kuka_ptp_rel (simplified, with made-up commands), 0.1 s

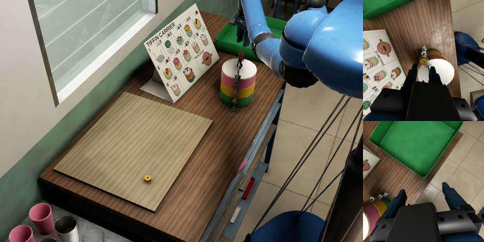R joints 20 18 115 0 -108 0, 547 -386 1077, 40 -15 -91, -34 -94 0, 94. L joints -33 60 44 0 -104 -61, 625 -138 1093, 0 0 -100, -100 7 0, 32. Torso joints 759. Base. Camera -475 1077 2122, 57 -46 -68, -62 -78 0

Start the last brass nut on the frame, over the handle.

L: PTP_REL {A1 0.00, A2 0.20, A3 0.41, A4 0.00, A5 -0.62, A6 0.00}
